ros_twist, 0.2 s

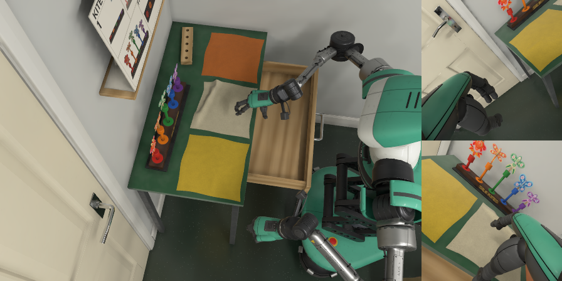R 551 -164 853, 18 1 -98, 98 6 18, 96, tips 16 -11 123, 23 103 125, 6 106 125, -10 40 66, -22 39 61. L 458 319 933, 0 1 -100, -100 6 0, 27, tips 15 -25 124, 23 -68 125, 7 -68 125, -10 -41 66, -21 -39 60. Base. Camera 542 682 2293, 9 -44 -89, -99 -17 -2

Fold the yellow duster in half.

right_twist: {linear: {x: 0.032, y: 0.030, z: -0.013}, angular: {x: -0.03, y: 0.05, z: 0.00}}
right_gripper: {position: 0.078}
right_thumb: {thumb_x: 0.003, thumb_y: 0.048, thumb_z: -0.001}
right_index: {index_x: -0.001, index_y: -0.035, index_z: 0.000}
right_middle: {middle_x: 0.000, middle_y: -0.048, middle_z: 0.000}
right_ring: {ring_x: 0.000, ring_y: 0.000, ring_z: 0.000}
right_little: {little_x: 0.000, little_y: 0.000, little_z: 0.000}
left_twist: {linear: {x: 0.059, y: -0.043, z: -0.035}, angular: {x: 0.00, y: 0.00, z: 0.00}}
left_gripper: {position: 0.049}
left_thumb: {thumb_x: 0.000, thumb_y: 0.047, thumb_z: 0.000}
left_index: {index_x: 0.000, index_y: -0.052, index_z: 0.004}
left_middle: {middle_x: -0.001, middle_y: -0.048, middle_z: 0.000}
left_ring: {ring_x: 0.000, ring_y: 0.000, ring_z: 0.000}
left_little: {little_x: 0.000, little_y: 0.000, little_z: 0.000}
cmd_vel: {linear: {x: 0.000, y: 0.000}, angular: {z: 0.00}}
